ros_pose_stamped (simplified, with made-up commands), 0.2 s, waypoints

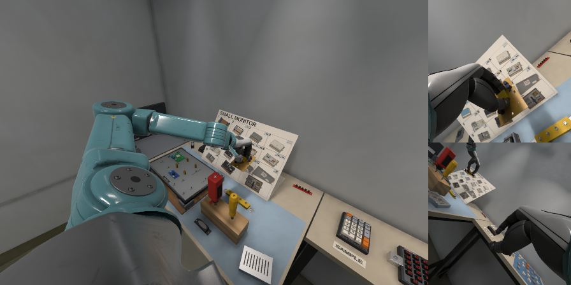R 359 -138 125, 40 40 -82, 58 58 57, 13, tips 15 27 125, 16 67 126, 6 44 74. L 454 443 215, 25 6 -97, -93 -25 -26, 19, tips 15 -29 124, 21 -62 126, 4 -63 125. Base. Head 60 32. Camera 104 81 598, 42 73 -53, 87 -50 0
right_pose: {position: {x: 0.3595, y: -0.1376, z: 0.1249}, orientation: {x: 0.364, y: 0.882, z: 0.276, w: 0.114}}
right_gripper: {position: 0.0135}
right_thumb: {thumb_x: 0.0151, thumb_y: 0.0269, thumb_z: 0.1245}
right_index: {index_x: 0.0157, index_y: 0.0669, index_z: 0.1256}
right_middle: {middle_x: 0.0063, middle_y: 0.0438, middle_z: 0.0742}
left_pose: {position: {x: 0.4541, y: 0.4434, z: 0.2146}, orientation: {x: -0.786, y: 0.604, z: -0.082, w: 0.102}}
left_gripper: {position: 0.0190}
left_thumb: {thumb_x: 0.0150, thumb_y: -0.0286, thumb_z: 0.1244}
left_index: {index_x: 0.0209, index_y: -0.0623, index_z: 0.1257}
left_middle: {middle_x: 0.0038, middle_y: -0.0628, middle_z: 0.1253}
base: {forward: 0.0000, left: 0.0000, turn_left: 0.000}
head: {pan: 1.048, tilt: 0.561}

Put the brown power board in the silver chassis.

right_pose: {position: {x: 0.3606, y: -0.1396, z: 0.1238}, orientation: {x: 0.369, y: 0.880, z: 0.276, w: 0.115}}
right_gripper: {position: 0.0133}
right_thumb: {thumb_x: 0.0152, thumb_y: 0.0270, thumb_z: 0.1245}
right_index: {index_x: 0.0156, index_y: 0.0667, index_z: 0.1256}
right_middle: {middle_x: 0.0063, middle_y: 0.0439, middle_z: 0.0743}
left_pose: {position: {x: 0.4550, y: 0.4400, z: 0.2143}, orientation: {x: -0.790, y: 0.599, z: -0.078, w: 0.102}}
left_gripper: {position: 0.0043}
left_thumb: {thumb_x: 0.0170, thumb_y: -0.0433, thumb_z: 0.1204}
left_index: {index_x: 0.0204, index_y: -0.0516, index_z: 0.1225}
left_middle: {middle_x: 0.0040, middle_y: -0.0574, middle_z: 0.1234}
base: {forward: -0.0014, left: 0.0041, turn_left: 0.012}
head: {pan: 1.040, tilt: 0.563}
